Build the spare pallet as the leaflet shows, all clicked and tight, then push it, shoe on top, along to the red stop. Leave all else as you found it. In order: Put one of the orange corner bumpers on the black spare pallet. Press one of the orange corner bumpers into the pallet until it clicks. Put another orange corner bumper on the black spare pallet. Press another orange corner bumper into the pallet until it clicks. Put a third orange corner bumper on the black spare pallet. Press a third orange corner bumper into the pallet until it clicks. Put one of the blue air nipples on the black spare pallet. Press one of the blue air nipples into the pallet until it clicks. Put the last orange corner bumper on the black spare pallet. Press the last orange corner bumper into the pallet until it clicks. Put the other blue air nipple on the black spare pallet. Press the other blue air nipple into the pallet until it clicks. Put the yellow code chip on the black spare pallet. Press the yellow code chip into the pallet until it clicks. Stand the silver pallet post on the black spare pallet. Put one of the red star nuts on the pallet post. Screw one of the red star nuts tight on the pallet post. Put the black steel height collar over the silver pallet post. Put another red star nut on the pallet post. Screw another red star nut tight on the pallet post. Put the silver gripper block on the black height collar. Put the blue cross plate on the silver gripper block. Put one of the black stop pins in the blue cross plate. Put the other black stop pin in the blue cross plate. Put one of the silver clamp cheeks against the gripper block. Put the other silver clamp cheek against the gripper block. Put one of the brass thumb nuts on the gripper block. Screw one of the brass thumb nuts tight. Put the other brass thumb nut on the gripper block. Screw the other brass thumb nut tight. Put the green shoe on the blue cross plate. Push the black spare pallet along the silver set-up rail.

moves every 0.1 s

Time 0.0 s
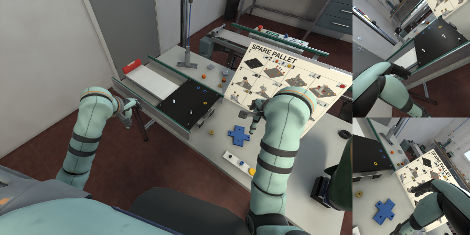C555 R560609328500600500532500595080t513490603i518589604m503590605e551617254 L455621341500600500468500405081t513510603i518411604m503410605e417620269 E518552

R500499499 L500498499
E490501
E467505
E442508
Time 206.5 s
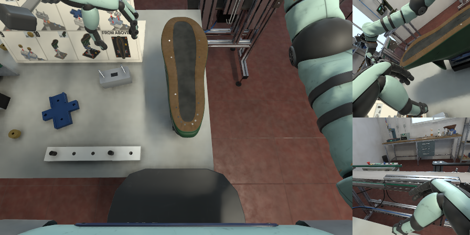C571 R516563398423564501508509599069t513499605i519582606m505579606e563556304 L468562317500600500413500450052t512493604i517428605m503428605e382538281 E500554

hold
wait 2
Rm500501500
hold
hold
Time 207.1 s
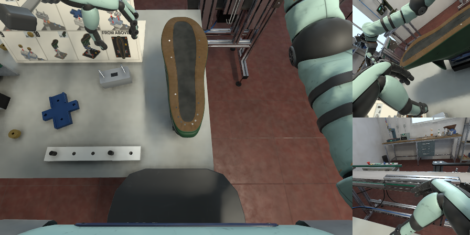C571 R516563398423564501508509599080t513489603i518589604m503590605e563556304 L468562317500600500413500450052t512493604i517428605m503428605e382538281 E500554

R495507489500494494500t500509501i500491501m500495500
R490516480501487487500t500512501i500486501m500489500
R488519477502482483500t500514501i500490501m500488500
R488520478503479481500t500506500i500494500m500489500
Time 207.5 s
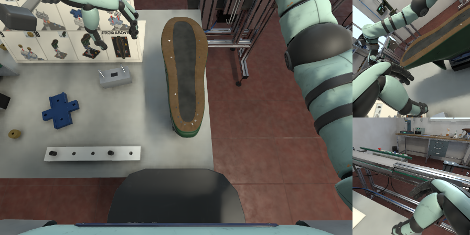C571 R511571390439578488488507599063t513502604i518577605m503579605e562558304 L468562317500600500413500450052t512493604i517428605m503428605e382538281 E500554

R489520481505478480500t500504500i500497500m500495500
R490520483507478479500t500505500i500496500m500499500
R492520484509478480500t500513500i499492500m500497500
R492522485511477481500t500501500i500499500m500499500
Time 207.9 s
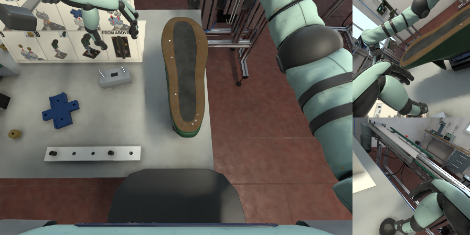C571 R508582383472595483457503590050t513510605i518571605m503574605e558559304 L468562317500600500413500450052t512493604i517428605m503428605e382538281 E500554

R493525486512478483500t500497500i500502500
R494528487513479484500t500494500
R496529490512482487500
R497527493510486491500
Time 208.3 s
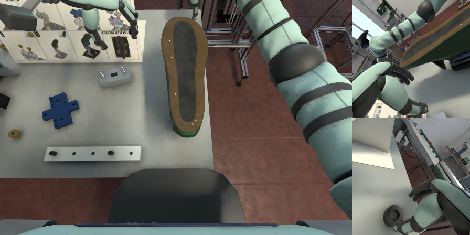C571 R506593379496600495434501576056t513505605i518574605m503574605e558567302 L468562317500600500413500450052t512493604i517428605m503428605e382538281 E500554

R499515496506492496500
R500504498
hold
R501498498
R501499498
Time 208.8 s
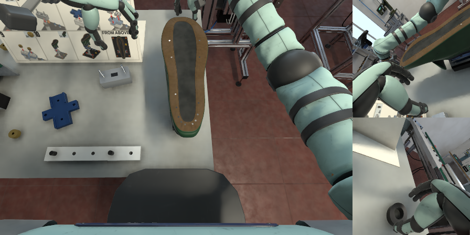C571 R506598379500600501429499571057t513505605i518574605m503574605e558570301 L468562317500600500413500450052t512493604i517428605m503428605e382538281 E500554

R502507498499500500500
R502515498
R501516498
R501513498
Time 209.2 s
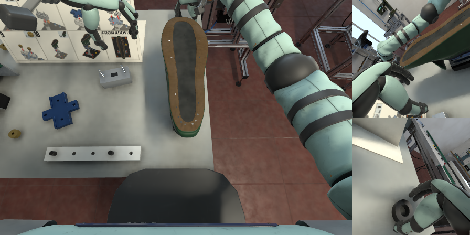C571 R506604379500600500429500571057t513505605i518574605m503574605e558572300 L468562317500600500413500450052t512493604i517428605m503428605e382538281 E500554

R501507498
hold
hold
Rt500503500i500497500m500497500
Rt500505500i500495500m500495500
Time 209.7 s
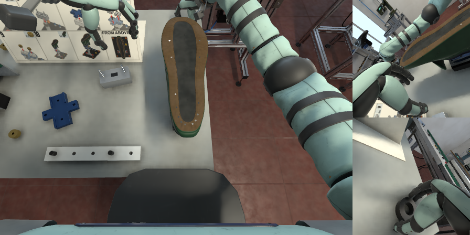C571 R506606378500600500429500571054t513506605i518573605m503573605e558573299 L468562317500600500413500450052t512493604i517428605m503428605e382538281 E500554

Ri500495500m500495500
Rt500504500i500495500m500495500
Rt500504500i500495500m500495500
Rt500504500i500495500m500495500
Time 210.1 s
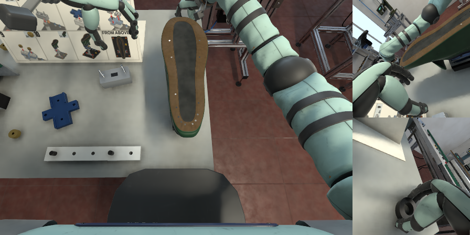C571 R506606378500600500429500571043t513511605i518567605m504567605e558573299 L468562317500600500413500450052t512493604i517428605m503428605e382538281 E500554

Rt500504500i500495500m500495500
Rt500499500i500495500m500498500
Rt500504500i500498500
Rt501511498i500495499m500498499
Rt501518497i500492498m500496499
Ri500491498
